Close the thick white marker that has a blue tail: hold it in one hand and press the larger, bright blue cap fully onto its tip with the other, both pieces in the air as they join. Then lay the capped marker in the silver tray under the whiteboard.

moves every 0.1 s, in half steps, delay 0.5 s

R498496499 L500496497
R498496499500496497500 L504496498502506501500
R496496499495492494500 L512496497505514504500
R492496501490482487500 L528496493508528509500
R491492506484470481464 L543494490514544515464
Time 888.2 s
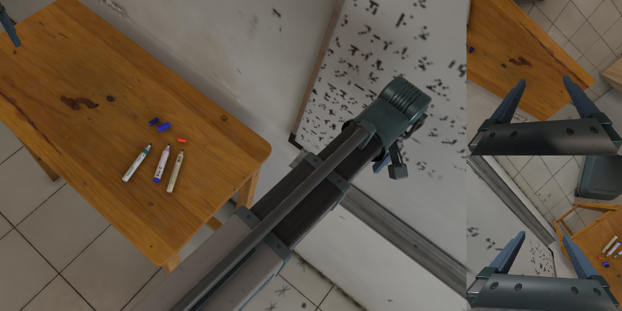C562 R579693346500600499400499493080e560630329 L377693424500600500400500493080e378630399

R488488509479462474500 L557492488517556520500
R487482510476460472500 L561488486518562523500
R486474515476458472500 L562484484516564525500
R487468518477458470500 L562480484515566526500
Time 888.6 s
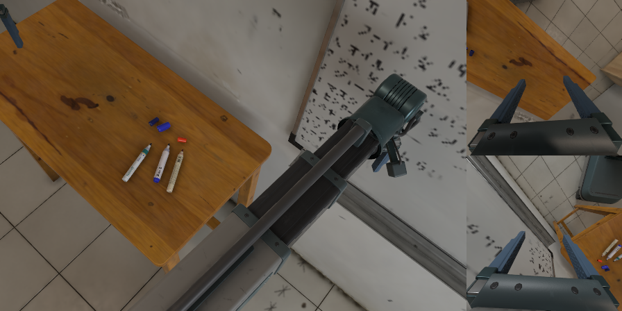C562 R578692346503600496401502488080e559630330 L379692423498600502400498500080e379630398

R487464520477458470500 L563478482515566526500
R486460522474460471500 L563476482514564528500
R484456525474460471500 L563474480514564531500
R482452527474460471500 L564472478514562531500
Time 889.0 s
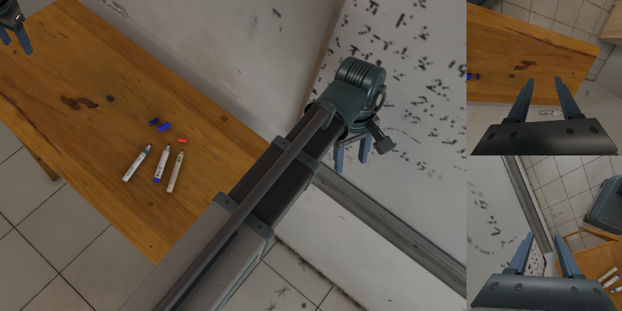C562 R576690348524596485410516460044e547630337 L391691421487598517410481540044e395630387

R478448529474462471500 L564468475513562532500
R474446531476464469500 L564466475515562534500
R472442534476464469500 L566464472514560535500
R469438534476464469500 L567462468514560538500
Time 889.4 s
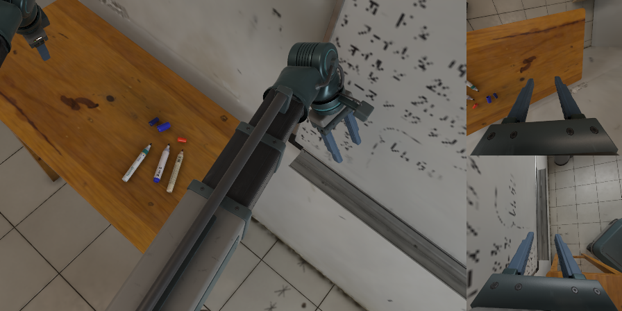C562 R573683353549585479431523431044e532630344 L405687418480591535445459573044e411630372

R466436535476466469500 L568460466514560538500
R461434536476468469500 L568460463517558538500
R459438534477472470500 L567458460516556539500
R462444531482476474500 L567458458517556540500
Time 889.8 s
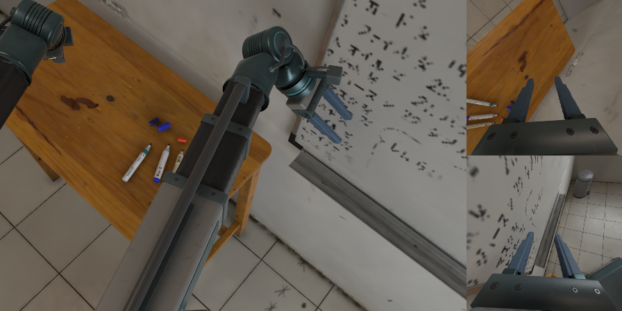C562 R569672360572567482459520411044e516630348 L419681413479581555495443582044e423630357

R472456521487482480500 L568456453519556542500
R483472510491490488500 L568456449520554543500
R490486503496496495500 L569456444522554544500
L568456443522552544500
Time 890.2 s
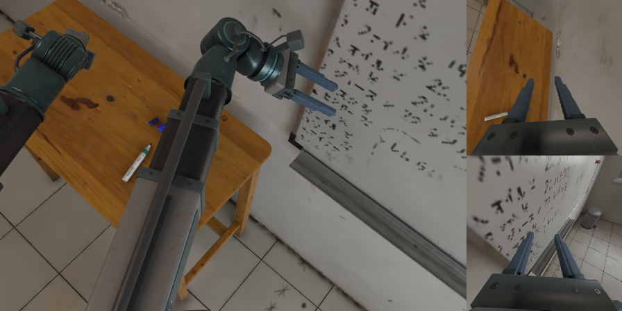C562 R561659369588547491486508401044e501630350 L434673405485569571545441567044e432630340

L566456439524550545500
R500496497 L565456434526548545500
L558460436524544538500
L548468446520536533500
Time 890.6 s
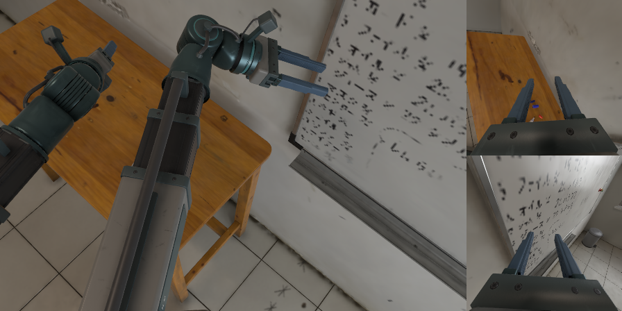C562 R556652373594535497497500400044e493630350 L449664395497555583584456532044e437630324

L530478463516524522500
L514486481507512510500
L504494491503504502500
hold
